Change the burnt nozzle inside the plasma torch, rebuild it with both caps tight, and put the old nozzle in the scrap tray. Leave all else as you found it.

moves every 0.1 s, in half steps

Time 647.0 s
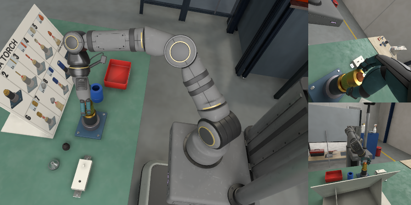C555 R463669355498600499526500403047t513509605i518569605m503569605e533610369

R501504502503370496500
R500502500503406496500t500505500i500495500m500495500
R502502499503446496500t500504500i500495500m500495500
Rt500504500i500495500m500495500
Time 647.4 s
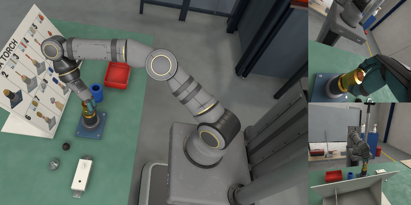C555 R463669355499600499569499428036t513515605i518563605m503563605e521619363

Rt500499500i499500500m500495500
R500500500502498499500t500501500i500499500m501500500
Rt500508499i500495499m501499500
R498500501500510500500t501515497i500491498m500498499
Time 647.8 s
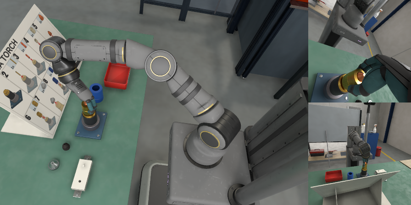C555 R463669355500600499570500429035t513515605i518563605m504562605e520620363

R501500502500540500500m500496499
R501500502500576500500i499491499m500495499
R501500502500614500500
R500500500500638500500t502514497i499489498
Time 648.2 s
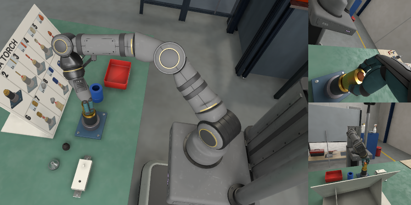C555 R463669355499600500534500406033t513516604i518562606m503562605e526615367

R500498500500654500500t502516496i500488497m500494498
R500500500497658499500t502518496i500487497e620402488
R500500500497660499500
R501500502497660499500i499489498
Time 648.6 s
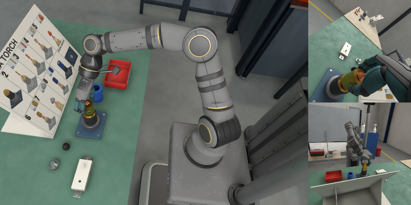C555 R463669355500600500459500409033t512515604i519561605m503561605e545600367

R501500502500662500500
R501500502500654500500
R503500501500634500500
R503502501500612500500
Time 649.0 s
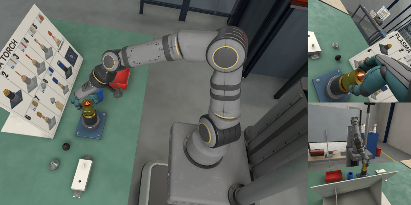C555 R463670355501600500402501479033t512516604i518562606m503561605e555587349

R503502501501598502500
R503500501501588502500
R500500500501582502500
R500500500500578500500t504517496i499487497
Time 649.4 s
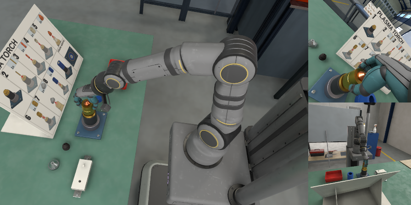C555 R464670355500600499404501528033t512517604i518562606m503562605e556584336

R500500500500578500500
R500500500500586500500e481504476
R500500500503608501500
R498500501503628501500
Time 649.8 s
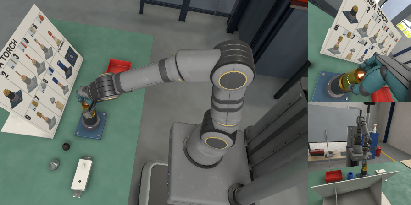C555 R464670355501600498431502572033t514517604i518563606m503562605e553584333

R498500501504644500500
R498498501504654500500
R498500501504658498500
R498500501502660499500
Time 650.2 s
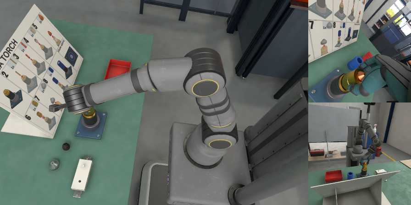C555 R464670356499600499509501600033t514516604i518562605m503561605e539590331

R500500500501660497500
R500500500501654497500
R500500500501640497500
R500500500501604497500t501512498i500492498m500497499
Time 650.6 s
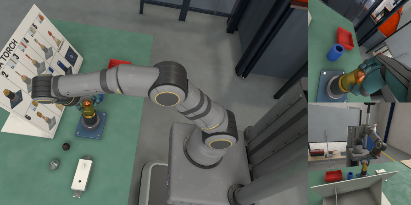C555 R464670355499600500580501560033t513516604i518562605m503561605e522602332

R500500500499534498500t500503500i500498500m500499500
R500500500500460500500t500499500i500501500m500501500
R500498500500400500500t501498500i500501500m500501500
R500500500500364500500t500498500i500502500m500502500e581422488
